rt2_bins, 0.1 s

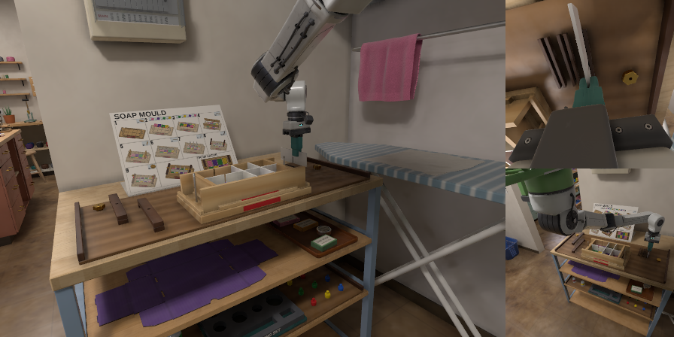R 877 -286 920, 0 0 -100, 0 -100 0, 3. Base. Camera 25 407 1162, 83 -49 -26, -51 -86 -5

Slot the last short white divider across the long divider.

0 125 136 138 128 128 128 255 128 128 128
